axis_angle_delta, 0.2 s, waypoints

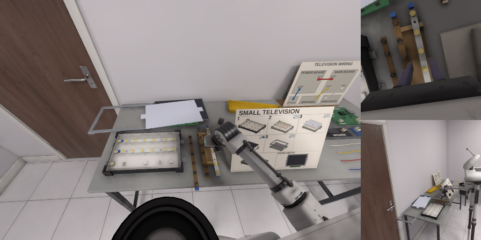R 575 -272 49, 36 -9 -93, -23 -97 0, 40. Base. Camera 248 -20 625, 68 -18 -72, -25 -97 0

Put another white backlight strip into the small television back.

position: 0.5 -0.2 -1.3; rotation: -0.77 -0.64 0.06 0.1
